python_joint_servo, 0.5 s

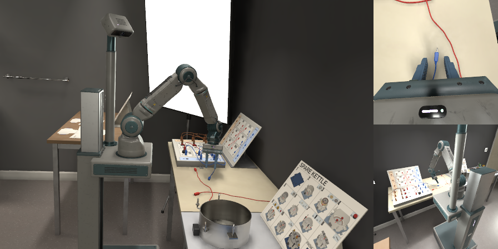R joints 0 38 13 114 -42 47 -35, 495 -6 73, -9 -39 -92, -98 18 1, 37. Torso joints 559. Base. Camera 170 -1601 683, 11 97 -23, 99 -9 7
arm.servo_j([0.002, 0.667, 0.220, 1.989, -0.732, 0.818, -0.608])
arm.gripper.move(0.037)
torso.move(0.559)
base.move(0.000, 0.000, 0.000)

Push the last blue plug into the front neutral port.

arm.servo_j([-0.016, 0.708, 0.172, 2.017, -0.818, 0.747, -0.574])
